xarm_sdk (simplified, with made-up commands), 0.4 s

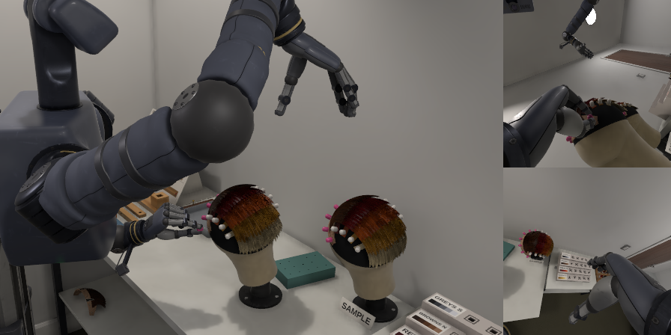R 486 -148 619, 0 0 -100, 100 0 0, 96, tips 15 -12 123, 21 106 124, 4 106 125, -13 107 122, -28 104 102. L 318 181 228, 98 -12 -13, -6 47 -88, 0, tips 16 -36 124, 16 -57 125, 7 -45 63, -10 -43 56, -22 -41 51. Base. Camera 189 -1001 849, 20 91 -36, 98 -21 3
right.set_servo_cartesian([486.1, -148.4, 618.6, -180.0, 0.0, 89.9])
right.set_gripper_position(850)
right.move_thumb(14.9, -12.0, 123.1)
right.move_index(21.1, 105.6, 124.2)
right.move_middle(3.9, 106.3, 125.3)
right.move_ring(-12.5, 106.7, 121.6)
right.move_little(-28.1, 104.4, 102.2)
left.set_servo_cartesian([318.1, 181.3, 227.7, -98.4, 26.8, -100.8])
left.set_gripper_position(0)
left.move_thumb(16.4, -36.5, 124.2)
left.move_index(15.9, -57.1, 125.2)
left.move_middle(6.7, -44.8, 62.9)
left.move_ring(-9.8, -43.1, 56.1)
left.move_little(-21.8, -41.4, 50.9)
base.move(0.0, 0.0, 0.0)

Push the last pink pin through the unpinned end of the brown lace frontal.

right.set_servo_cartesian([487.0, -148.1, 618.3, -179.9, 0.0, 89.9])
left.set_servo_cartesian([336.4, 184.7, 226.9, -98.4, 26.8, -100.8])
left.move_thumb(20.2, -62.8, 112.7)
left.move_index(20.9, -30.5, 112.5)
left.move_middle(6.7, -44.9, 62.9)
left.move_ring(-10.1, -42.6, 55.9)
left.move_little(-21.2, -40.6, 51.4)
